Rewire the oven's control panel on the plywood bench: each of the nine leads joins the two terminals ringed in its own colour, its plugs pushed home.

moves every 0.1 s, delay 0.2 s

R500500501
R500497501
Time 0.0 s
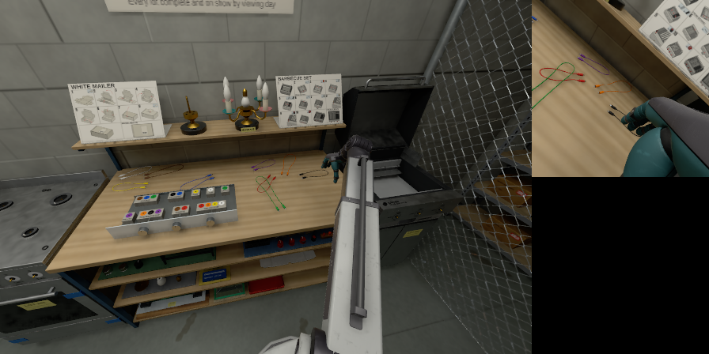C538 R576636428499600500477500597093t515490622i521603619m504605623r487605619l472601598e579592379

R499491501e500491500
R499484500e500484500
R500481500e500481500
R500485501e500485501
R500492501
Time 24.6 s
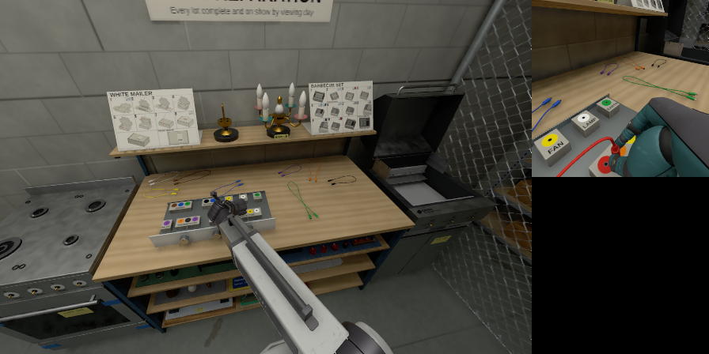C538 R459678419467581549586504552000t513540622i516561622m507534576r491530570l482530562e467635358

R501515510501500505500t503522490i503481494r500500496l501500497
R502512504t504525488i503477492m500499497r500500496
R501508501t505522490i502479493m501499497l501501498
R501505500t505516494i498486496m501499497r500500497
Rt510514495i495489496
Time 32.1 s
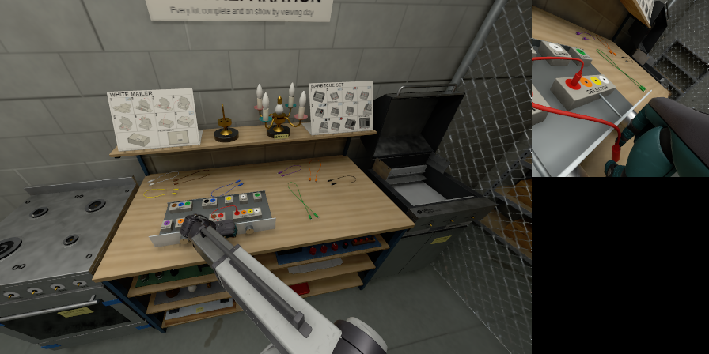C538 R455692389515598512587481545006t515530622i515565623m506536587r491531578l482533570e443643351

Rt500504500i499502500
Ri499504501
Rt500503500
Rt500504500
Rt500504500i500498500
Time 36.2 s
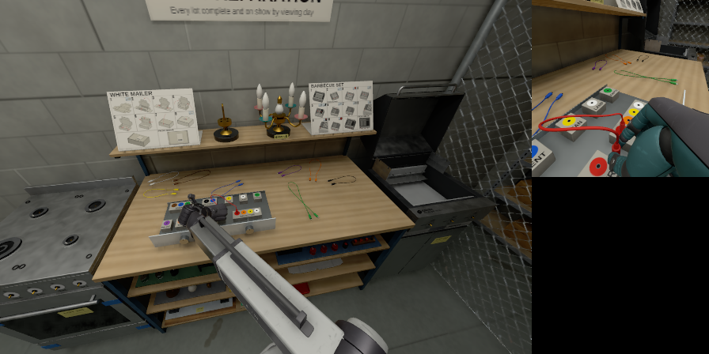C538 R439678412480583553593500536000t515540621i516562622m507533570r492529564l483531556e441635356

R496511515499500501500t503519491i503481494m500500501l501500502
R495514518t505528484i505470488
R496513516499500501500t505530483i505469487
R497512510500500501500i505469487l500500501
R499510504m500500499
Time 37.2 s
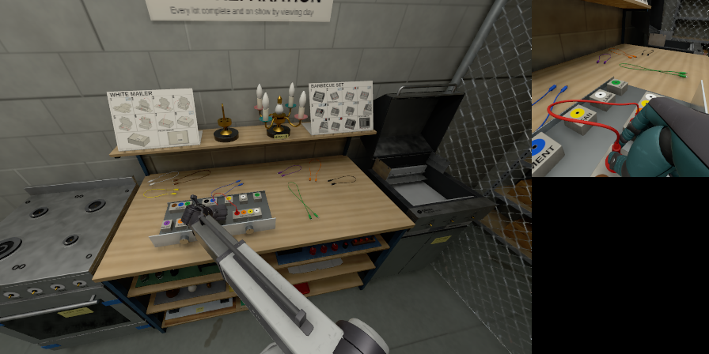C538 R436687419479583552593502535000t516541621i516561622m507533570r492529565l483531557e439643363

hold
R501501501
R501502501
R500503501
R500504501
R501505501
R501506501
R501507501
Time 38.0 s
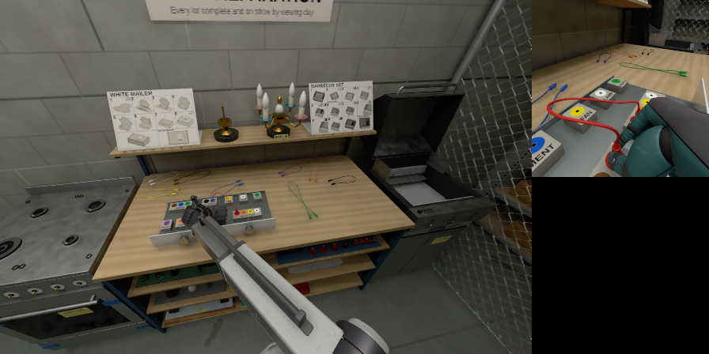C538 R436688419479583552593502535000t516541621i516561622m507533570r492529565l483531557e439644363

R500509501
R500509502t503528484i506468487r500500498
R499508502
R499508502t501526485i506467486
hold
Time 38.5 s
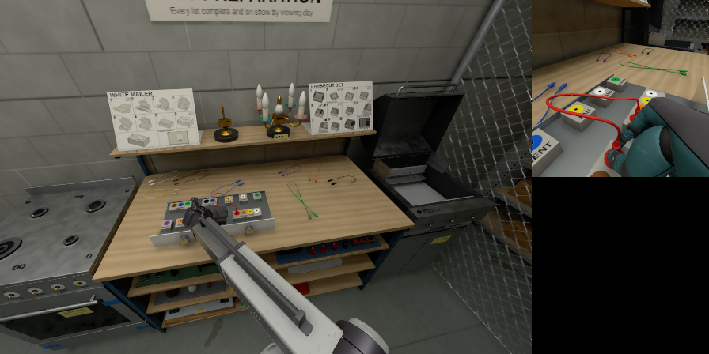C538 R436690420479582553594501535000t519543620i516563622m507533570r492529564l483531557e439646363

hold
R497507501501500495500t500528484i507463483
R496507500503500490500t500530482i508461481
R496509500502500492500t502532479
R498511501i508461481
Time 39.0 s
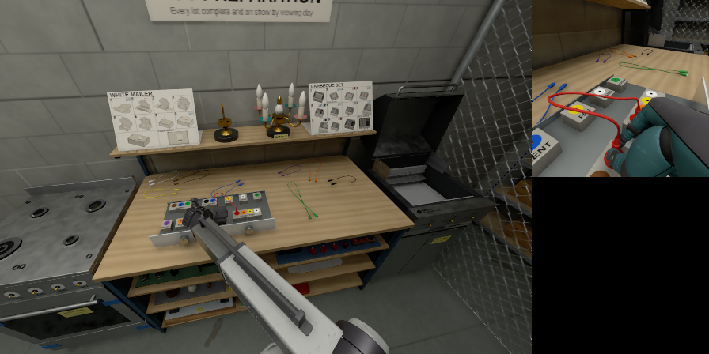C538 R436690420481582553594498535000t519543620i516563622m507533570r492529564l483531557e437647363

R499510502
hold
hold
R500505502t501524486i506469488
R500502502t500509496i502489497r500500499l501500500
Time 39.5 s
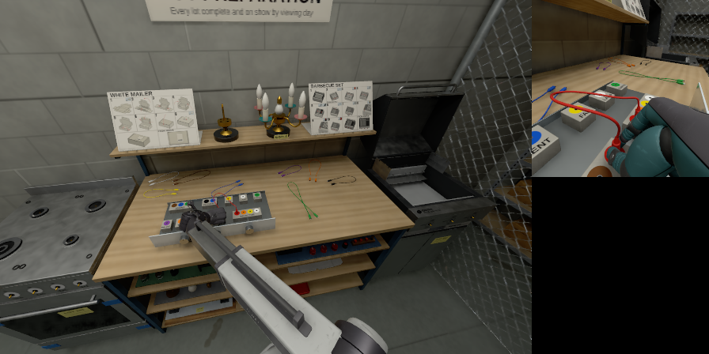C538 R436692419487582556593490535000t520544619i516563622m507533570r492529564l483531557e434650362

R500501502t500499500i500501500r500499500l499500500
R500500502r499500500l500500501
Rt500499500r500501500l500500501
Rt500499500i500499500r500501500l501500500
Rt500497500i500501500
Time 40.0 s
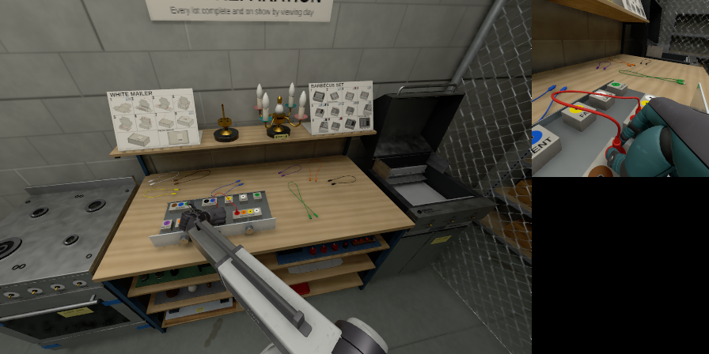C538 R441693420487583555593491536000t520542620i515566623m507533570r492528564l482530557e440650363

Rt500496500i500502500
Ri500502500
hold
Rt498495501i499500500m500500505r500500504l500499504
Rt497493502i500499500m500501505r499501507l500501508
R501498499t495491502i500501500m499504516r499502513l499502514
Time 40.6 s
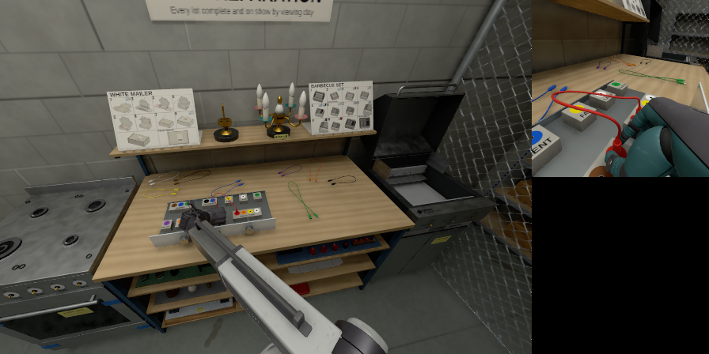C538 R436692419487583555593491535000t520538620i515568623m507533570r492529565l483530557e435649362

R503488493i500498500
R505474487m500502506r500501503l500501503
R508458488499499500500t499499500m500501503r500501501l500501502
R513448495496498499500
R527452508490494498500
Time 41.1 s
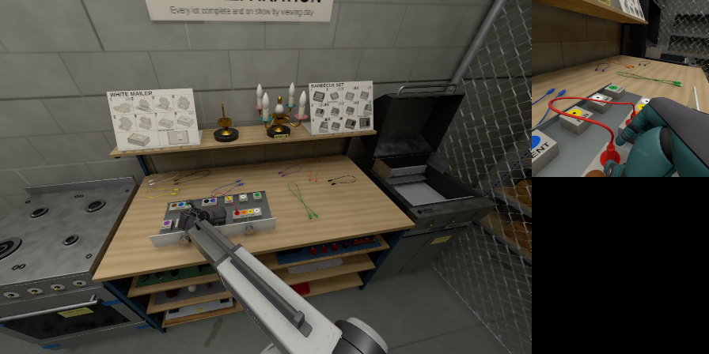C538 R437686416487583555593491535007t515529622i515567623m506536585r492531578l482532570e436644359

R542462519485490497500
R554474523483486496500
R559483522482483496500
R560490517483481496500
R561494513484480496500
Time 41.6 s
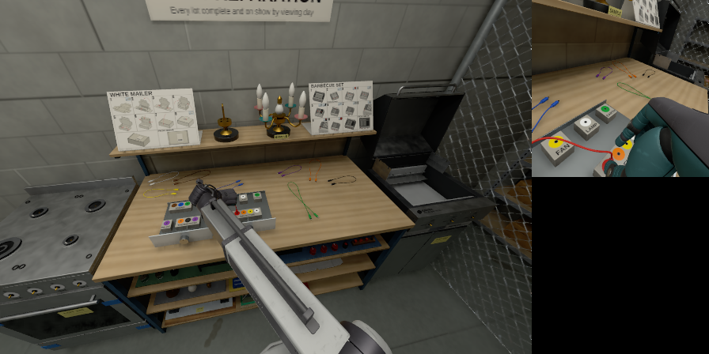C538 R453664420484592535587496550007t515529622i515566623m506536586r492532578l481532570e454620366

R562500509485479497500
R562505505487478498500
R556510501489480498500
R548512498492482498500
R535512498494486498500
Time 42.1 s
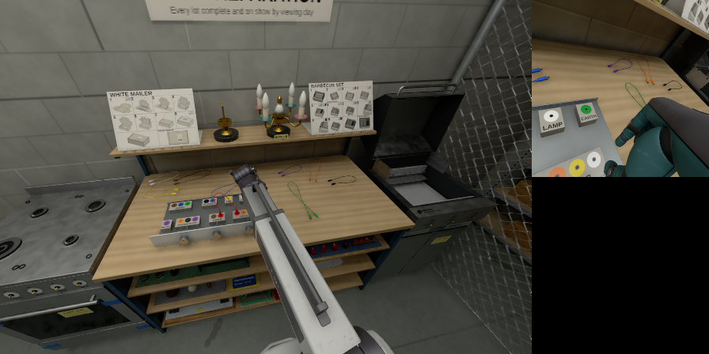C538 R489663424482598498559512580007t515529622i515566623m506536586r492532578l481532570e495612378

R524510498496491499500
R512506499
R504502500499499500500
hold
hold
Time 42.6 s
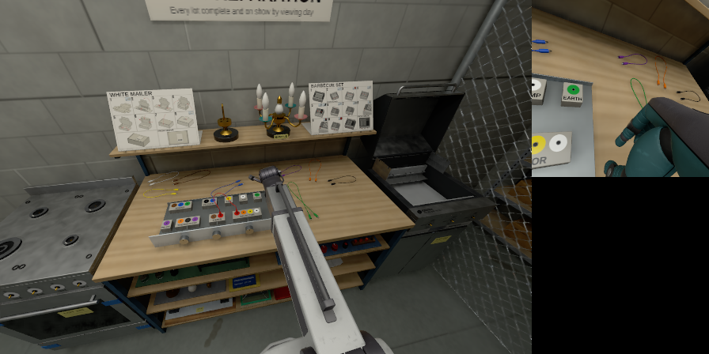C538 R502667423485598487544518588007t515529622i515566623m506536586r492532578l481532570e506614379

hold
hold
B502498500
B509490500
B518479500
B526469500
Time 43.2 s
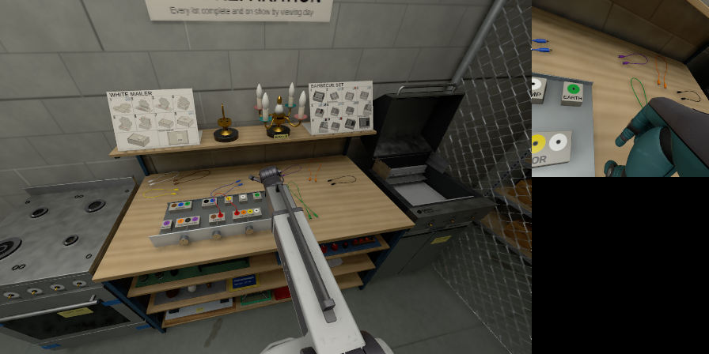C538 R503667423485598487544518588007t515529622i515566623m506536586r492532578l481532570e508614381

B532462499
B537456499
B540454500
B539454500
R500500500 B536457500
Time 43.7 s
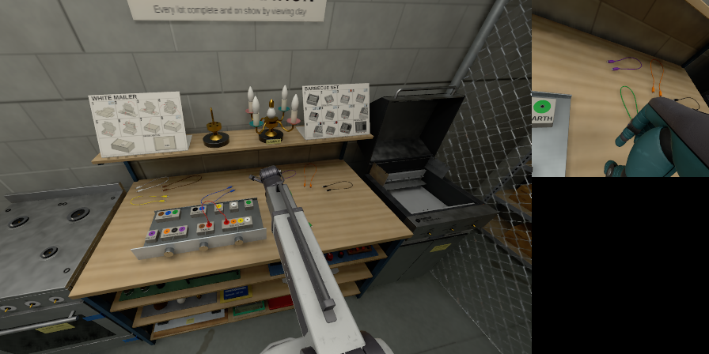C537 R505667422485598487545519587007t515529622i515566623m506536586r492532578l481532570e508614378

B531463500
B525472500
B516482499
B507492499
hold
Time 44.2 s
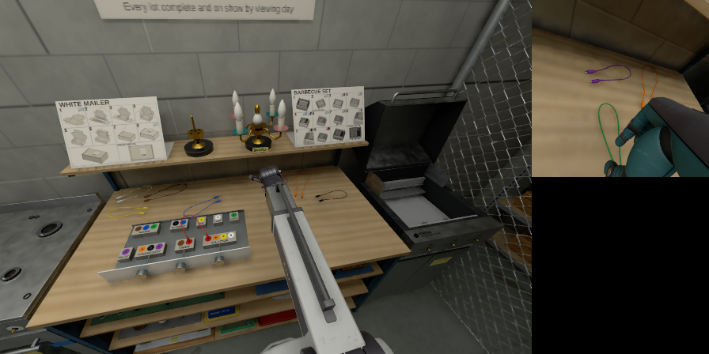C538 R507671421485598486544519588007t515529622i515566623m506536586r492532578l481532570e510617377

hold
hold
hold
R513505509498495500500
R526509518497489500500
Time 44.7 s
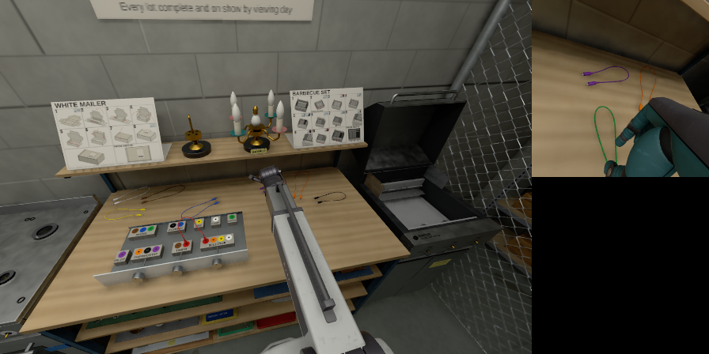C538 R506671423485598487543519588007t515529622i515566623m506536586r492532578l481532570e511618379

R540512526496483500500
R550514530497480500500
R556515531499480501500
R558514529500481501500
R559512526502481500500
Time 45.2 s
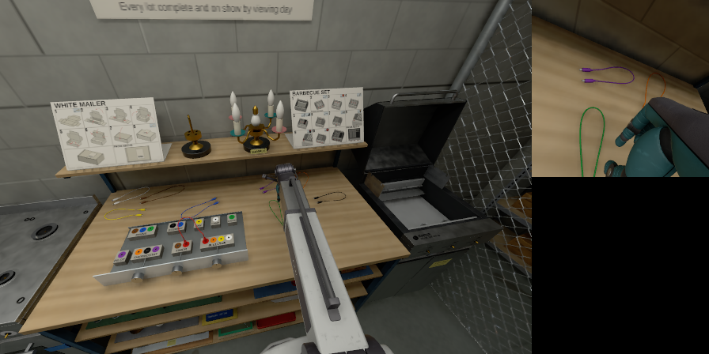C538 R525677434489597478519523595007t515529622i515566623m506536586r492532578l481532570e533623395

R559511524504482499500
R559510521506484499500
R560510520507485499500
R561509517507486498500
R560509515507487498500
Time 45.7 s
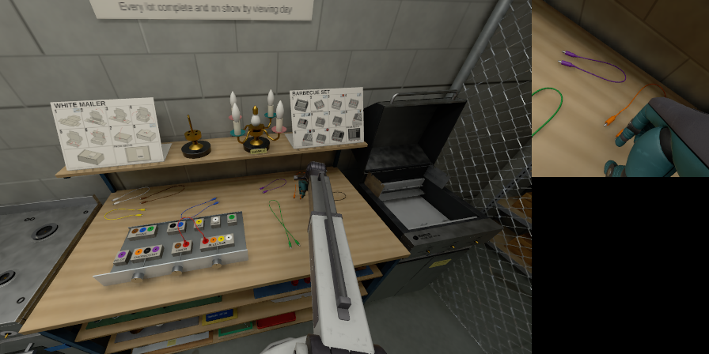C538 R551681445495598481490518598007t515529622i515566623m506536586r492532578l481532570e556626403

R554511512507489497500
R545513509507492497500
R527517505504495498500
R511519502502498499500
R501512501
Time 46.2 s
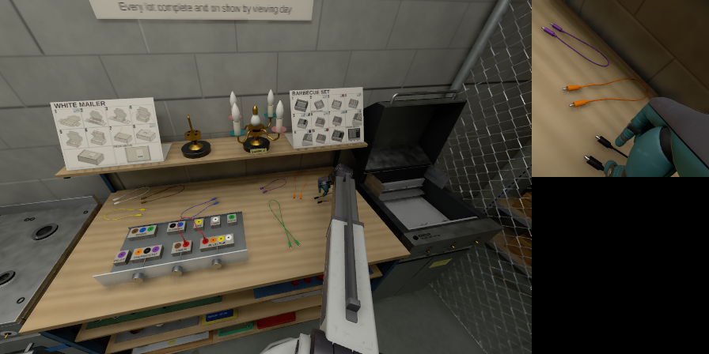C538 R581687453502600494469507595007t515529622i515566623m506536586r492532578l481532570e584633408

hold
hold
hold
hold
hold
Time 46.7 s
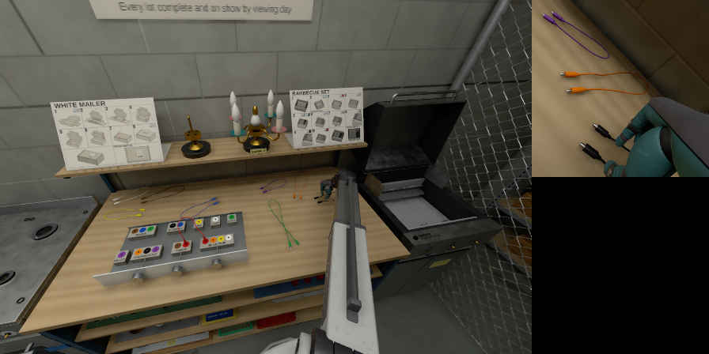C538 R583692453503600495467505594007t515529622i515566623m506536586r492532578l481532570e586637408

R499500500
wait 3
R496508499
R492515498499499501500
R490518498
R492517499500499501500
R495514499500499501500
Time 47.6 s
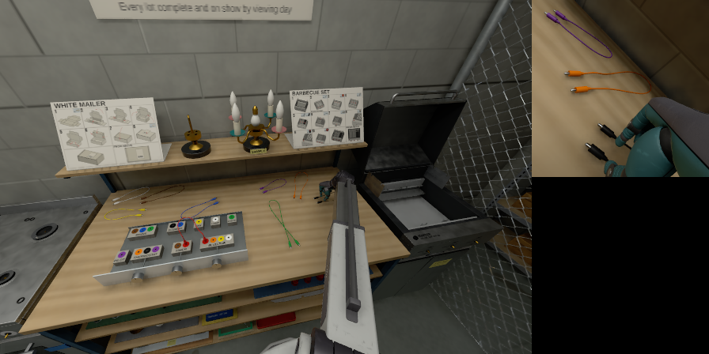C538 R582695453502600495467505594007t515529622i515566623m506536586r492532578l481532570e585640407

R498511500
R500508500
R500506500
R500505500
hold
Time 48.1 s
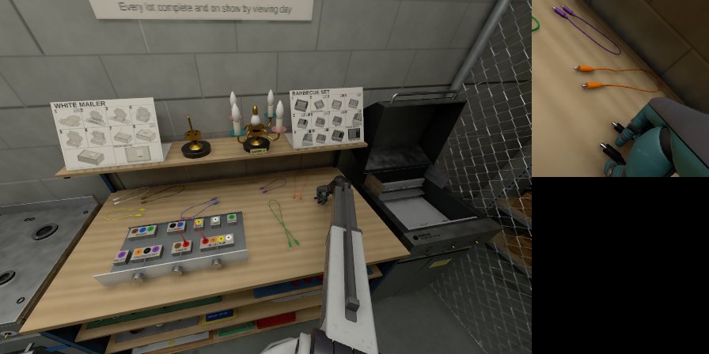C538 R579702452501600495466505594007t515529622i515566623m506536586r492532578l481532570e584647407

R500504500
hold
hold
R500503500
R500502500
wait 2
Rt500503500i501496499
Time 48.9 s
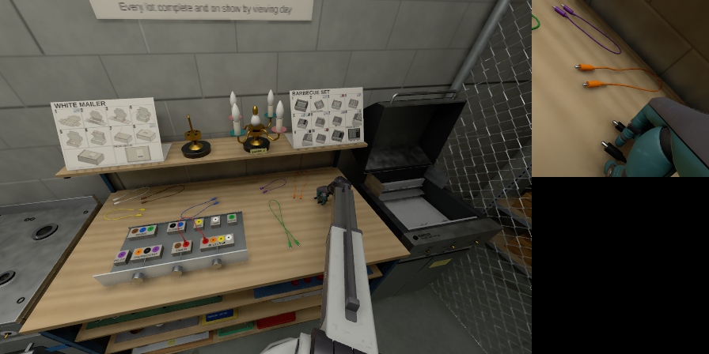C538 R579703452501600495466505594007t515529622i515566623m506536586r492532578l481532570e584647407

Rt500505500i501495499
Ri501496499
Rt500504500i500500501
Rt500504500
hold
Rt500503500i500499500
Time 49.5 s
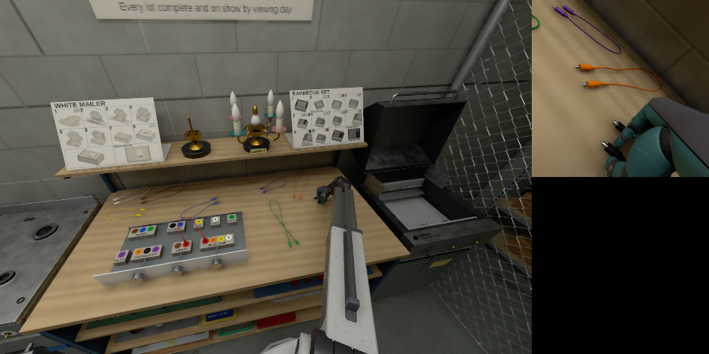C538 R579703452501600495466505594000t515535622i516564622m506536586r492532578l481532570e584647407

Rt500504500i500496499
hold
R499502501t500505500
Rt500502499i499503501
Rt501507497i500499500m500499498r500499498l501500499
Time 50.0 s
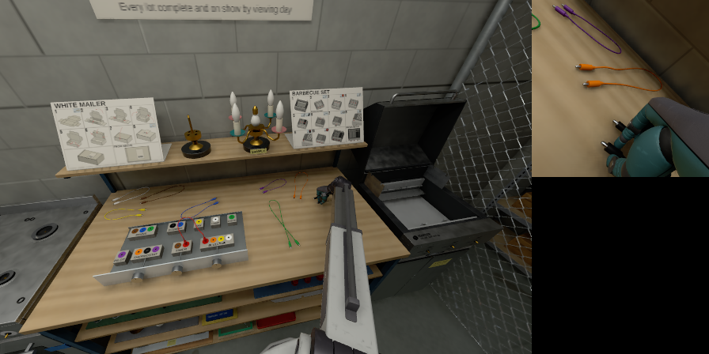C538 R580703452501600495466505594000t515537622i516561622m506536586r492532578l481532570e584647407

Rt502511495i501493499m500498496r500499496l502499496
Rt501512495i501490498m500498496
R500501500t501511496i502489498m500498496r500499496l502499496
R500499500t501512496m500498496r500499496l502500496
R500497500m500498496r500499496l501499496
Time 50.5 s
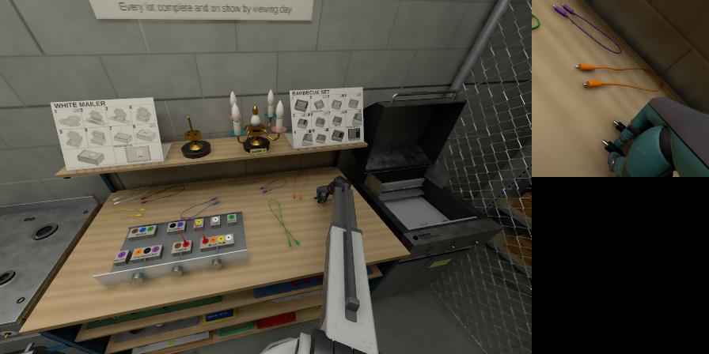C538 R579703452501600495466505594000t515540621i516562622m506535583r492531574l483531566e584647407

R500495501m501499496r500499496l501499496
R500493501m501499496r500499496l500499496
R499491500t501513495m501499496r500499496
R499493500m500499496r500499496l501500498
Rm500499496r500499496l501501498
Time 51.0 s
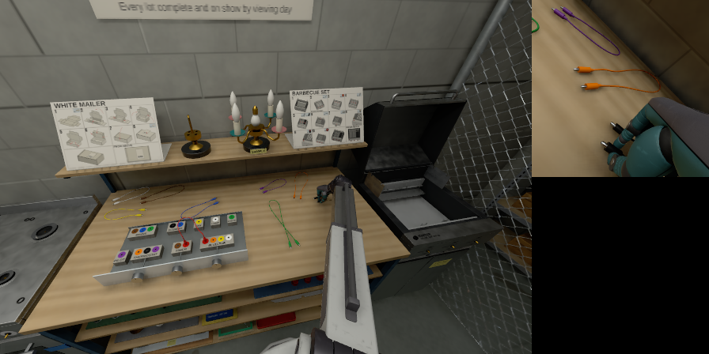C538 R579700452501600495466505594000t515540622i517561622m507534579r492529569l483530560e584644407

R500499501m500499496r500500496
Rm500499496l500501499
Rm500499496r500500497
R500500500m500499496
R499490500499502500500
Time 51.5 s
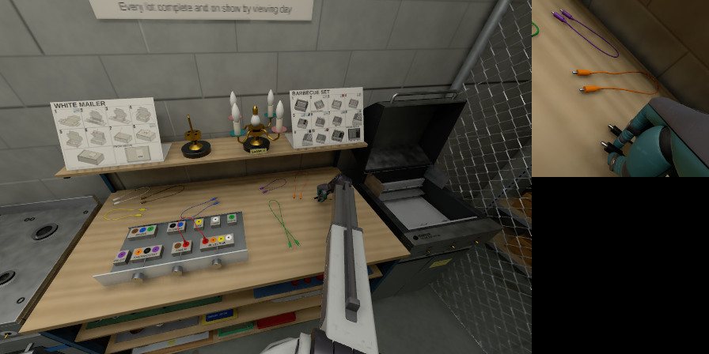C538 R579699452501600495466505594000t515540622i517561622m507533574r492529565l483531557e584644407

R498476499499504501500t502513495m500500497
R496461496498510502500
R494449492496517504500
R492448488494522505500
R492453486492524506500
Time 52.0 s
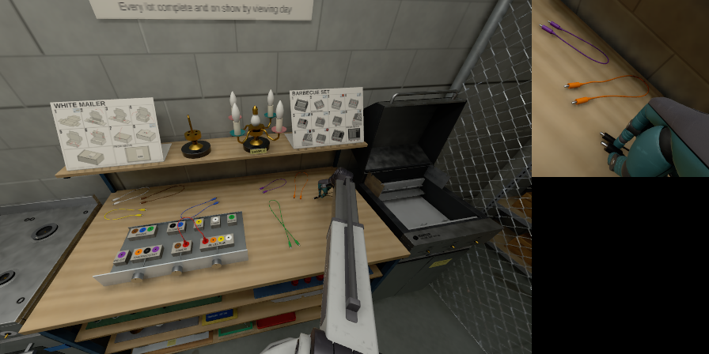C538 R578683450496600491480508598000t515540622i517561622m507533570r492528565l483531557e581630405

R493461486492526506500
R494468486493526505500
R495475486493526505500
R497480486493527505500
R498486487493527504500
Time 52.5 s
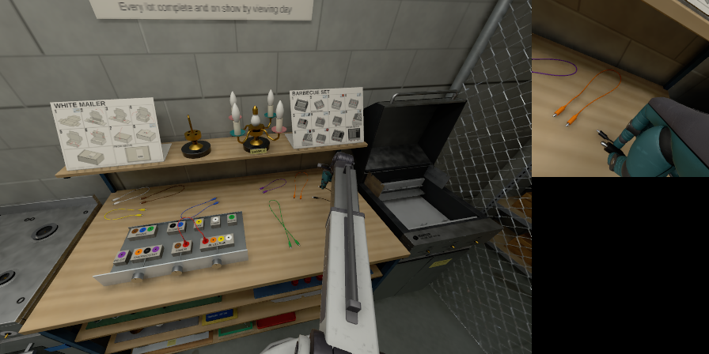C538 R574663442480597484525521595000t515540622i517561622m507533570r492528564l483531557e573611399

R499491488494527503500
R500496489494527502500
R501500489494527501500
R502505490494527501500
R503508490495527500500
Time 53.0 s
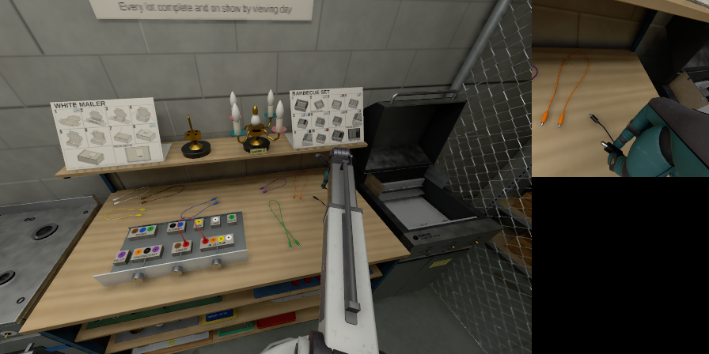C538 R573659435467593487566533568000t515540622i517561622m507533570r492528564l483531557e568606396

R504512490495527499500
R505515490495527498500
R506518491495527497500
R506521491495527496500
R507524490495527494500t503513495
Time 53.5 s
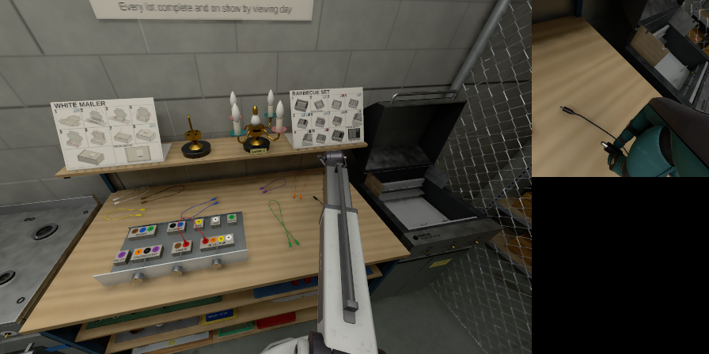C538 R575666430464593497590535524000t515540622i517561622m507533570r492528564l483531557e563611397

R507526489496527493500
R508528488496526492500
R508530487496526491500
R509534488496525490500
R511538489496524488500
